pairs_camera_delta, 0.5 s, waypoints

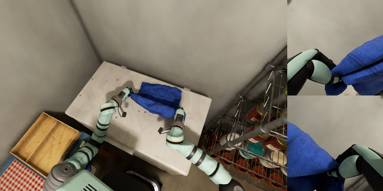R 200 90 836, 27 -7 96, 25 -96 -14, 0, tips 13 32 106, 17 41 105, 7 41 106. L -74 -16 916, 36 -4 93, -39 90 19, 0, tips 11 -30 105, 18 -41 105, 4 -42 106. Base. Camera 966, -8 -47 -88

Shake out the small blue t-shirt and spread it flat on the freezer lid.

R: position x=+0 y=+0 z=+0 rotation rx=-0.4 ry=-0.2 rz=+0.0 thumb thumb_x=+3 thumb_y=+24 thumb_z=-10 index index_x=-1 index_y=-14 index_z=-7 middle middle_x=-2 middle_y=-9 middle_z=-5 | L: position x=+0 y=+0 z=+1 rotation rx=-0.1 ry=+0.1 rz=+0.0 grip=+1 thumb thumb_x=+4 thumb_y=-25 thumb_z=-10 index index_x=-2 index_y=+15 index_z=-7 middle middle_x=+0 middle_y=+8 middle_z=-4 | base forward=+0 left=+0 turn_left=+0.0
